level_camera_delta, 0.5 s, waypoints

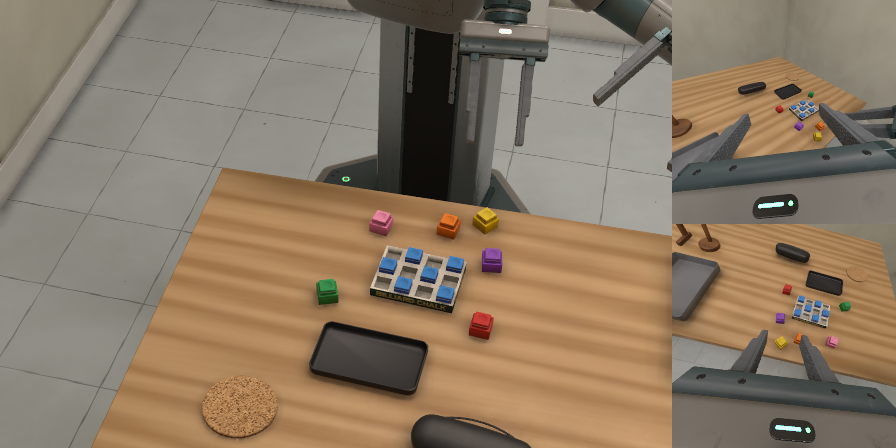R 227 1061 1287, -10 72 -69, -99 0 13, 60. L 400 961 1180, -76 43 -49, -61 -22 76, 128. Camera 1204, -1 69 72, 100 1 0

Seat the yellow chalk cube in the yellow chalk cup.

done
